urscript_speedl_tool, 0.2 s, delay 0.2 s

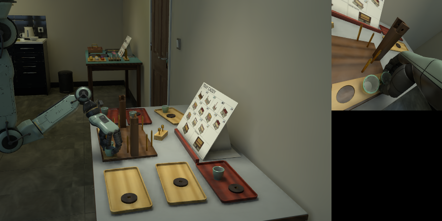R -236 596 1280, 0 100 0, 87 0 -49, 36, tips 19 27 149, 31 82 150, 8 83 150, -14 52 68. Base. Camera 648, 1 31 95, 100 -2 0

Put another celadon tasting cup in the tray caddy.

speedl(in_tool([0.000, 0.000, 0.000, 0.00, 0.00, 0.00]), a=5)
rq_move(143)
set_thumb([0.000, -0.031, 0.000])
set_index([0.000, 0.038, 0.000])
set_middle([0.000, 0.033, 0.000])
set_ring([0.000, -0.007, 0.015])
set_base([0.000, 0.000, 0.00])
